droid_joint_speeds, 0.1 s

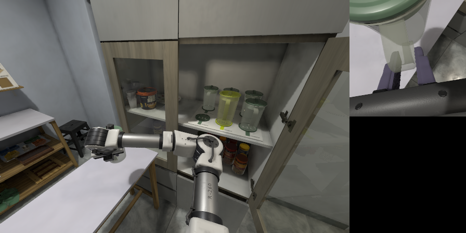R joints 6 94 -81 115 -115 88 75, 616 415 1025, 46 31 -83, 56 -83 -1, 22. Torso joints 654. Base. Head 14 29. Camera 258 23 1473, 85 22 -48, 25 -97 0

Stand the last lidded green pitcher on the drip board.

[0.45, 0.11, 0.19, 0.13, 0.16, 0.16, -0.01, 1.00, 0.000, 0.000, 0.000, 0.00, 0.00, 0.00]
